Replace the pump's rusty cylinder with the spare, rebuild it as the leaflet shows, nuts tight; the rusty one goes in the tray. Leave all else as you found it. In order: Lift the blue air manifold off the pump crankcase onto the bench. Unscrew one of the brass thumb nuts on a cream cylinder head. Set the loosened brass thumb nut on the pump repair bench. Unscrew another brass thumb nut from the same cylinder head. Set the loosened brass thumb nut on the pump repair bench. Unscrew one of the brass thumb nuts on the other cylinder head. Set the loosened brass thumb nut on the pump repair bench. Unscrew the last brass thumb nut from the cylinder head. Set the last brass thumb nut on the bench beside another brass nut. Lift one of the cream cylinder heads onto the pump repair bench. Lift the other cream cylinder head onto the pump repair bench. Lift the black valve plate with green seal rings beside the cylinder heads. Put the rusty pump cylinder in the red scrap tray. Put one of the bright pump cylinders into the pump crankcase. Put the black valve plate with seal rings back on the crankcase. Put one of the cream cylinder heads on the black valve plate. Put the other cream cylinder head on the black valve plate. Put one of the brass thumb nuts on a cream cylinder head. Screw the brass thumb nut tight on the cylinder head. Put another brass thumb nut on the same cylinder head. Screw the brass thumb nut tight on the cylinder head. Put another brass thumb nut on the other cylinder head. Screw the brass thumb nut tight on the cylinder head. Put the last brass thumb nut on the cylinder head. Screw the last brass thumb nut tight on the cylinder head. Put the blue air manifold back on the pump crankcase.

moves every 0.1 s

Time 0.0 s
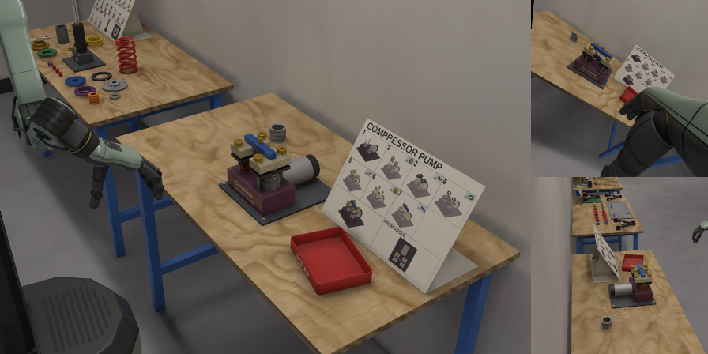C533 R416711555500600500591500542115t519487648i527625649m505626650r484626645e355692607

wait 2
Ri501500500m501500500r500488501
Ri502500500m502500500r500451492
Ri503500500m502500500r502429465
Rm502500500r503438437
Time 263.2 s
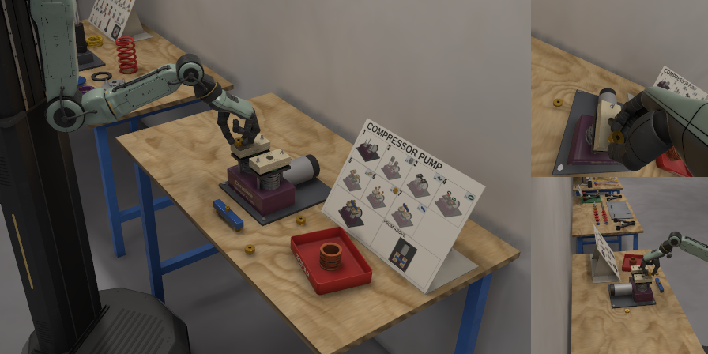C533 R477732657500600500600500508018t520538648i531575649m508576649r486550569e365695632

R501500499500528500500r500501498
R501500498500529500500
R500499498500530500500
R500500498499532500500
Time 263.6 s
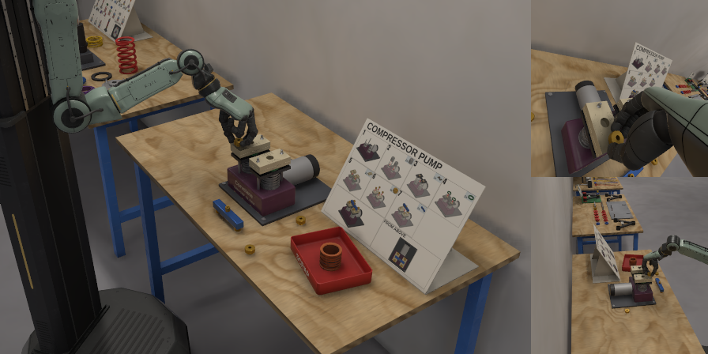C533 R477732657501600501593500464018t521538648i531575649m508575649r486551568e369696632

R500500498499535501500
R500500498500536501500
R500500498500535501500
R500499498499531501500t499513496i499494498m500496498
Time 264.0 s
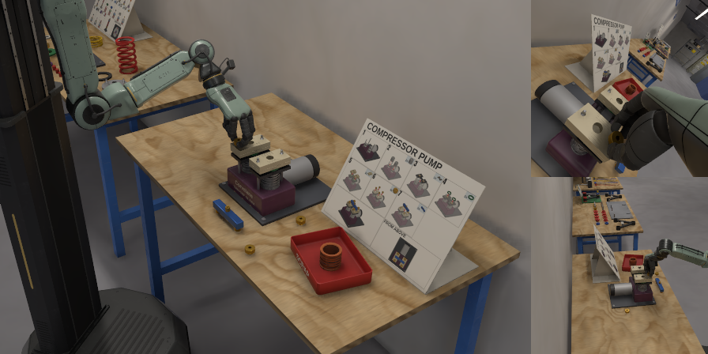C533 R477732657501600501562500422018t521537648i531574649m508575649r486551567e381696637

R500499498499520501500t500504499i500498500m500499500
Rt500501500i500501500m500501500
R499500498500490502500t501500500
R499500498500474502500t501500500i500502500m500501500
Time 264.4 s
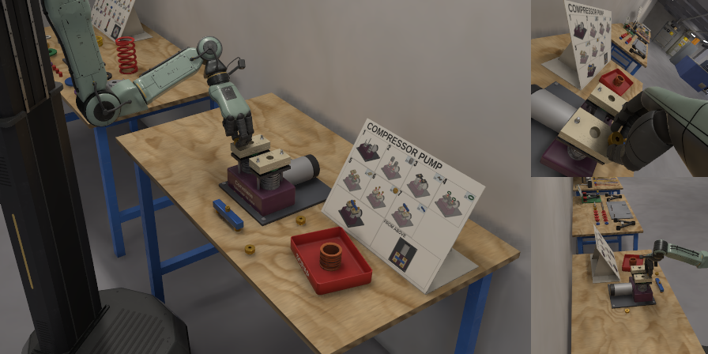C533 R477732657501600500553500415022t521535649i531575649m508575649r486551567e384696639

R499501498500466501500i500502500m500502500
R499501499500463500500t499499499i500504500m500504500
R499501499500464500500t498496499i500505500m500505500r500499503
R499501499500467500500t498495499i500505500m500505500r500498507
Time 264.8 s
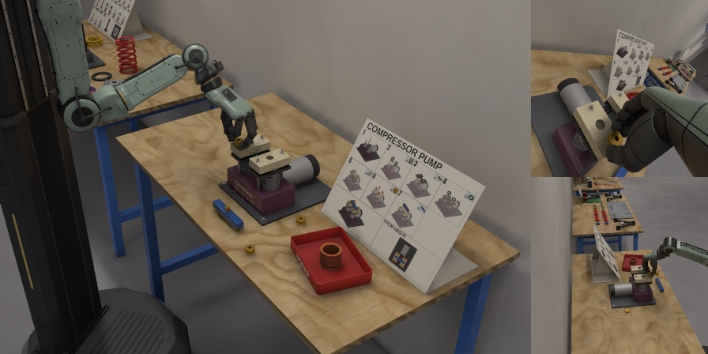C533 R477732656500600500588500453027t521533648i531579649m508579649r486551568e372696633

R499501500501469500500t498496500m500503501r500498509
R499500501501470500500t499499501m500502501r500498508
R499500500500470500500i499501501r500499505
R499500500500471499500r500500503
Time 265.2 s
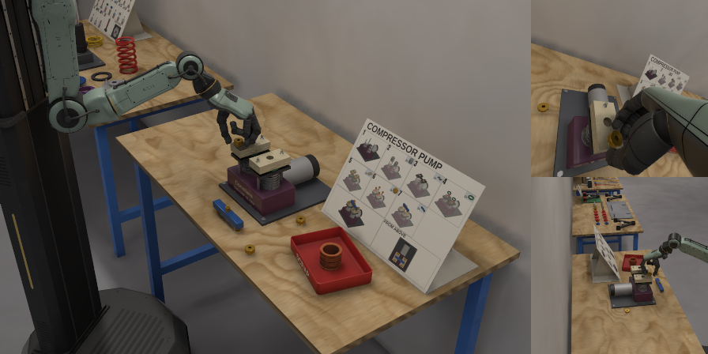C533 R477732656500600499600500498034t519529649i531582650m508582650r487548578e366696632

R500501500501472499500
R500500500501472500500r500500501
R500500500500472500500
R500500500500472500500
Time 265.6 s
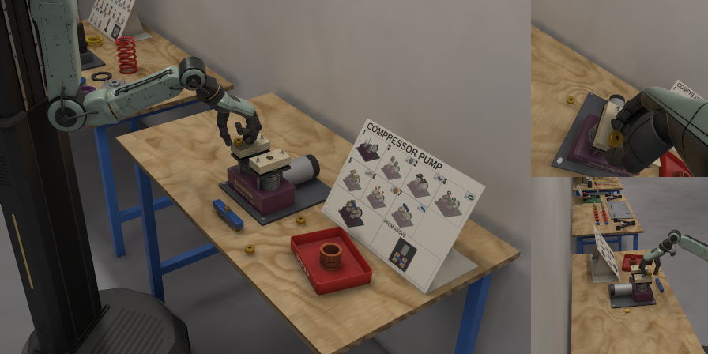C533 R477732656501600500592500540034t519530649i530583650m508583650r487548579e368696634

R500500500500470501500
R501500499500467501500
R501500499501465501500
R500500500501462501500
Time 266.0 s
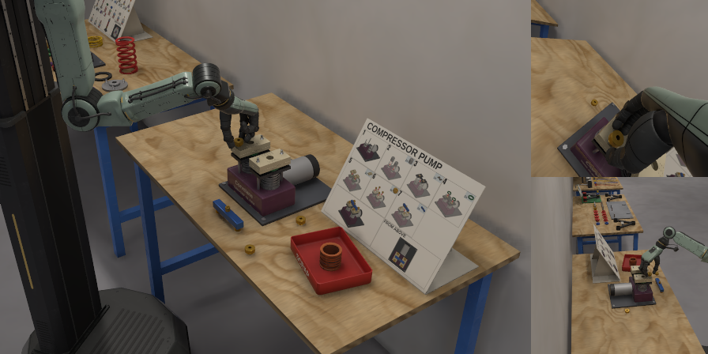C533 R477732656501600500562500579034t519530649i530583650m508583650r487548579e379696634

R500500500500460501500t500503500i500497500m500499500
R500500500500462501500t500506500i500494500m500495500
R501500500500467501500t500506500i500493500m500492500
R500499500500479501500t500506500i500493500m500495500
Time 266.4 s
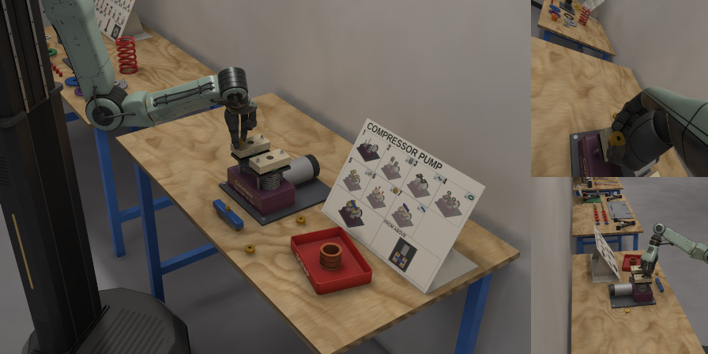C533 R477732657501600500510500600025t519534649i530578650m508578650r487548579e395694633

R500499500499491501500t500505500i500494500m500495500
R499500500499497501500t500502499i500497499m500499499
Rt501509497i499495498m500495498r500500498
Rt501515495i499492497m499493497r500500496
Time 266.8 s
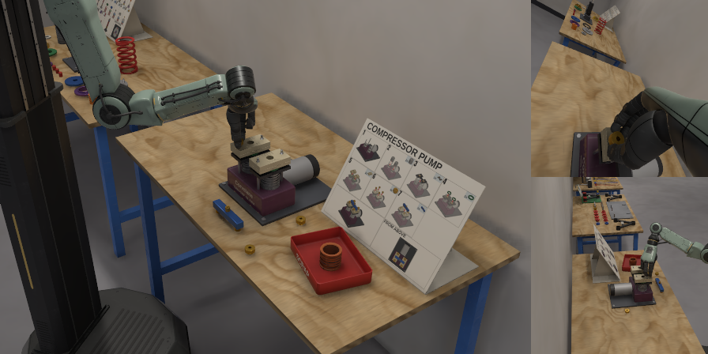C533 R477732657500600500501500600020t519536649i531575650m508576650r487548579e398694633

Rt502518494i499491497m499491496
Rt502518494r500500496
Rt502518495i498490497m500491497r500500497
R499499500r500500497
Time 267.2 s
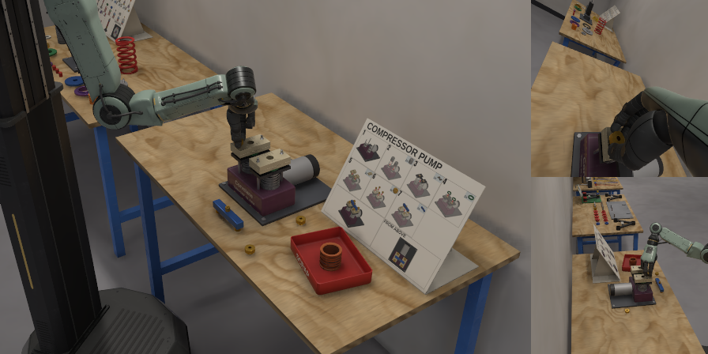C533 R477732656500600500501500600018t519538648i531574650m507575649r487548574e398694633

Rr500501497
hold
Rr500501497
hold
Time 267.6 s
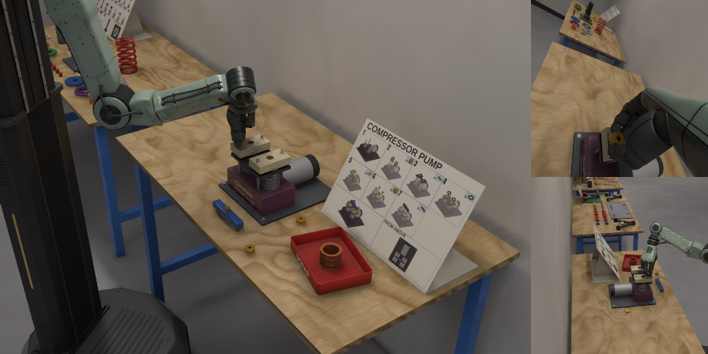C533 R477732656500600500501500600018t519538648i531574650m508575650r487549571e398694633

Rr500501497
R499499500500506500500
R499499500500519500500
R499499500500531500500r500502499
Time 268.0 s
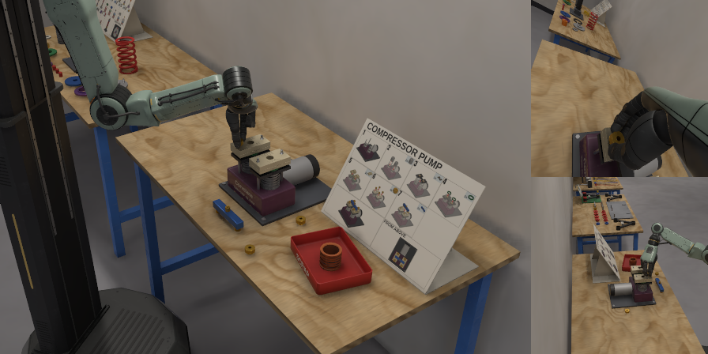C533 R477732657500600500514500599018t519538648i531574650m508575650r486550568e394694633

R499499500500539499500
R499499499500542499500
R499499499500539499500
R499500499500536499500
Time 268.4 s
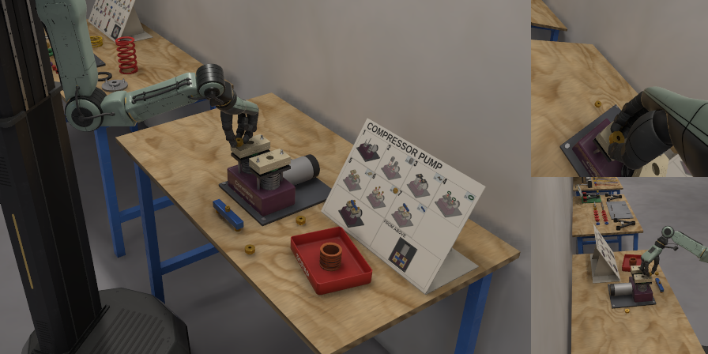C533 R477732657499600500567500574018t519538648i531574650m508576650r486552567e377696634

R500499499500534499500
R500499499500531499500
R500499499500530499500
R500499499499529500500
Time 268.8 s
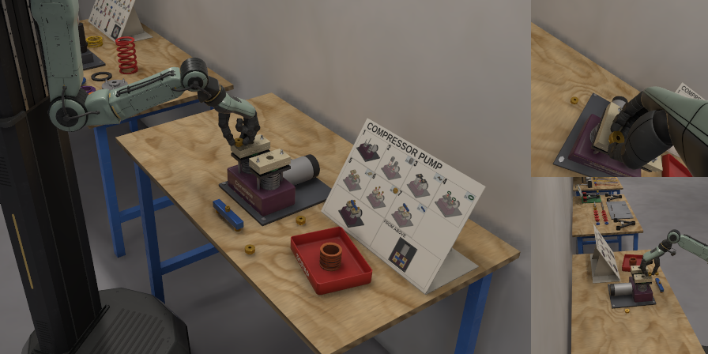C533 R477732657500600501594500535018t520538648i531574650m508575650r486552567e367696634

R500499499499529500500
R499499498500529499500
R499499498500528499500
R500499498499529500500
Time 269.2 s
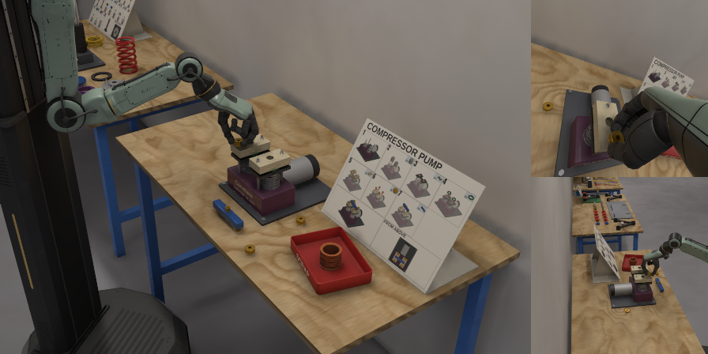C533 R477732657500600501600500492018t520538648i531575650m508575650r486552567e365695632

R500500498499530500500
R500500498499531500500
R499499498500534500500
R499500498500536500500
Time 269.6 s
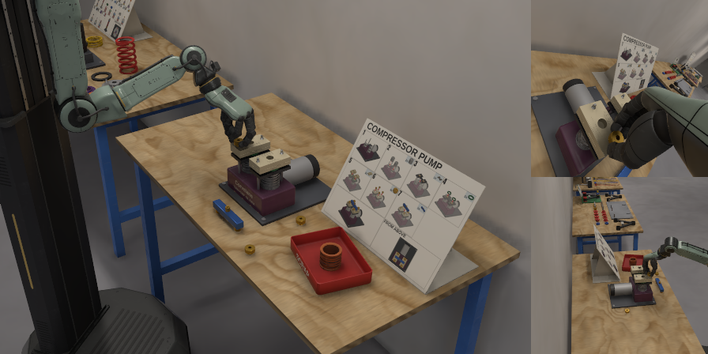C533 R477732657501600501585500447018t521538649i531575650m508575650r486552567e373696633

R500500498499536501500
R499499498499534501500t499517494
R499499498500526501500t499509497i499495498m500496498
R499499498500515501500t500501500i500501500m500501500
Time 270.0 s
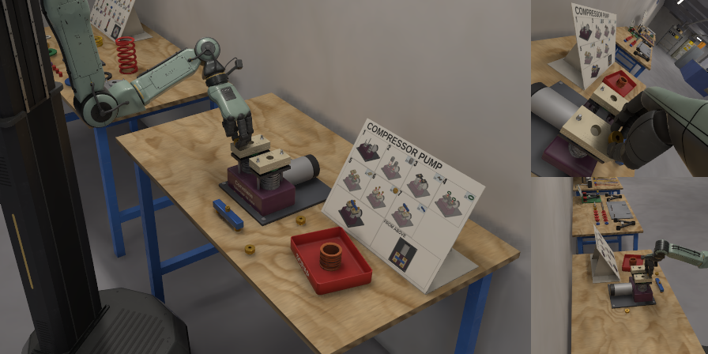C533 R477732657501600501551500414018t521537649i531574650m508574650r486552567e384696639

R499499497499499501500t501500500
R498499498499481501500m500501500
R499500499500469500500t499501499i500501500m500501500
R499500499500464500500t499500500i500501500m500502500
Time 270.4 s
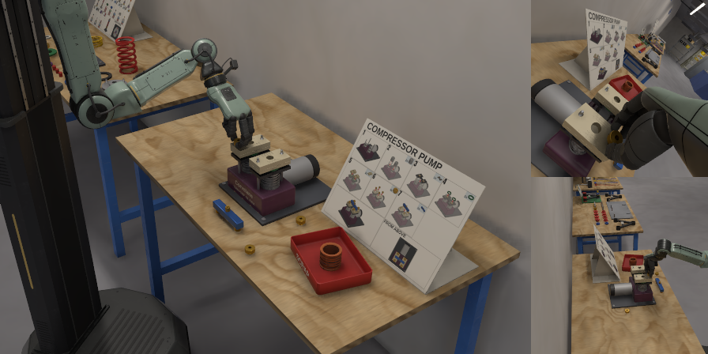C533 R477732657500600500568500427022t523535649i531577651m508576650r486552567e379696636

R500500499500462500500t498496499i500505499m500505500r500500501
R500499500501465499500t498493500i499508499m500507500r500498505
R500499500501468499500t498494500r500499506
R500499500500470499500t499497500i500503500m500503500r500499506
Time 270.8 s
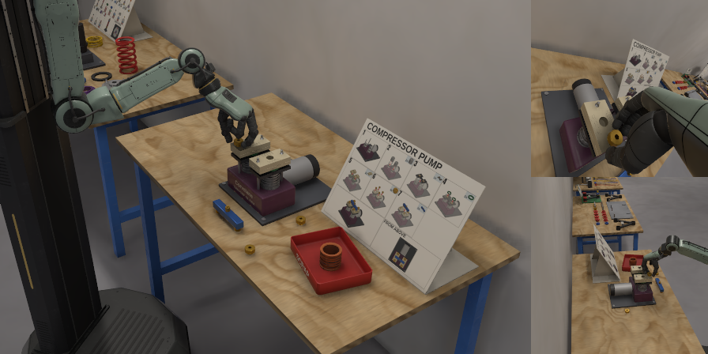C533 R476732656499600500596501471034t521530649i531584650m508582650r487551571e369696632

R501500500500471499500t499500500i500499500r500499506
R501500500501471499500r500498505
R500500499501472499500r500498505
R500499500501472499500
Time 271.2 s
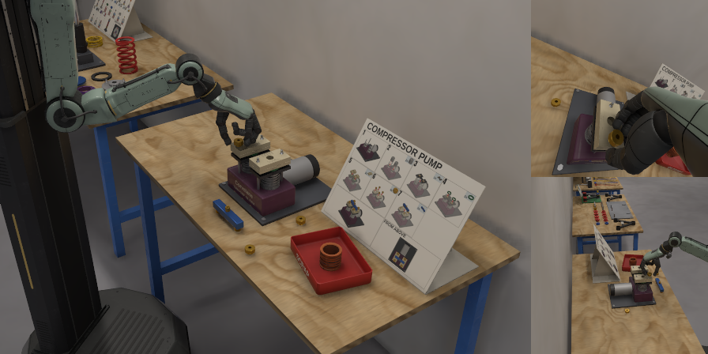C533 R476732656500600500599500515035t520529649i531583650m508583650r487549578e365695633

R500499500500472500500
R501500500500472500500
R501500500500471500500
R501500499500468500500
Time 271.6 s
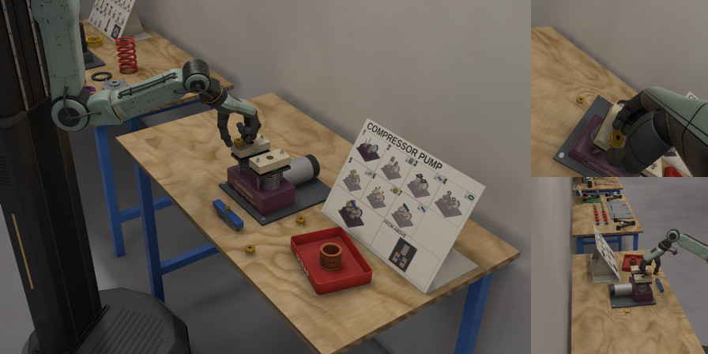C533 R477732657501600500583500556035t520529649i531583650m508583650r487548580e371696634

R500500499500466501500
R500500500500464501500
R500500500500460501500
R501500500500461501500t500503500i500498500m500497500
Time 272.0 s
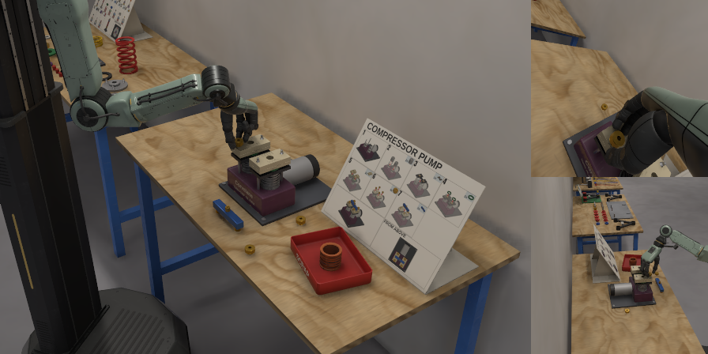C533 R476732656501600500541500591035t520529649i531583650m508583650r487548580e385696634

R501499500500465501500t500507500i500494500m500493500
R500499499500474501500t500510500i500491500m500490500
R500500500500486501500t500504500i500491500m500495500
R499500500500502501500t500504500i500496500m500501500
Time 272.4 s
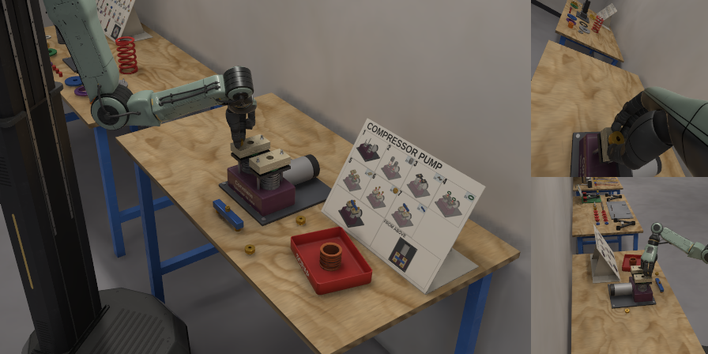C533 R477732657501600500502500600021t520536649i531575650m508576650r487548580e397694633

R499500500500519501500t500501499i500501500m500499499
R499501499500532501500t500509498i499499499m500495498r500500498
R499501500500540500500t502515496i499495498m500490497r500500496
R499500500499542500500t503519494i499491497m500489496
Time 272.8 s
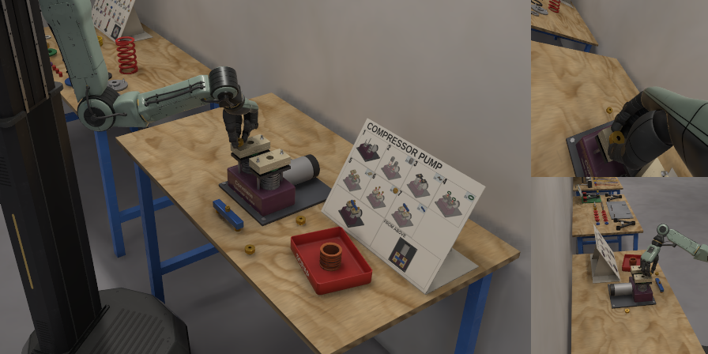C533 R477732656500600500544500590019t519538648i531575650m508577650r487549578e385696634

R500500500500539500500r500500496
R500500500500536499500t502517495m499489496r500500497
R500500500499533499500r500500497
R500500500499531499500r500501497
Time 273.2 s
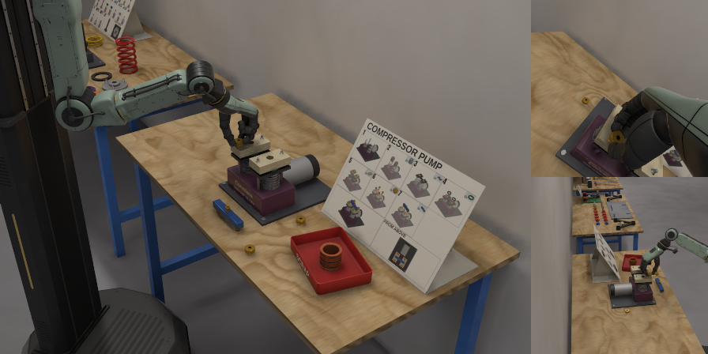C533 R477732657499600500584501554018t520539648i531575649m508576650r487549574e371696634

R500500499500530499500
R500500499500529499500r500501497
R500500499500528499500
R500500499500528500500i498491498r500501497
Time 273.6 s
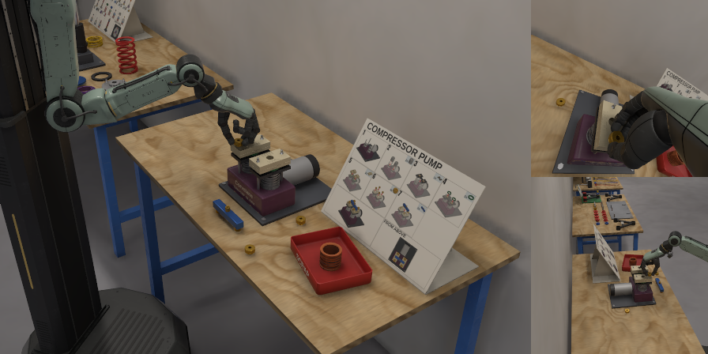C533 R477732657500600500599500512018t521539648i531575649m508575650r487550570e365695632

R500500499500528500500
R500500499499529500500
R500500498499530500500i498491497r500501499
R500500498500531500500
